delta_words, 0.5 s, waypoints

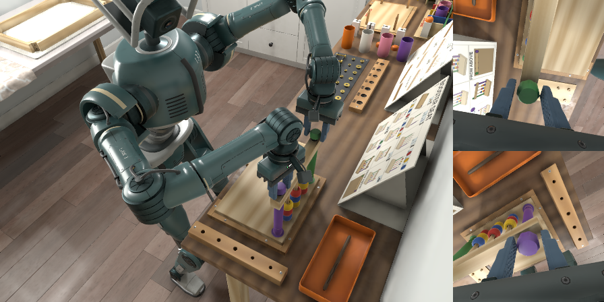R 79 711 555, -1 100 1, -76 0 -65, 38. L 196 710 741, 0 100 0, -82 -1 57, 38. Base. Camera 943, -5 72 70, 100 7 0

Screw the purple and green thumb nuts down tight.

R right 0 cw 29 close 20 L right 0 cw 29 close 20 B500500500
